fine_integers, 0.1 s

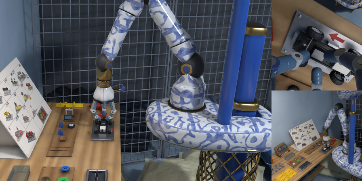R 409 -39 62, 0 -7 -100, 0 100 -7, 25, tips 0 -20 146, 18 10 145, -17 10 145. Base. Camera 317 1403 765, -3 -93 -37, -100 1 5
40891,-3910,6216,44,31386,-1029,2461,0,-2021,14563,1794,1022,14524,-1730,1017,14546,0,0,0

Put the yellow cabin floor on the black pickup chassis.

41525,-4535,9337,2333,31252,-860,5341,0,-3612,14671,3074,1787,14631,-3113,1782,14654,2,-1,0
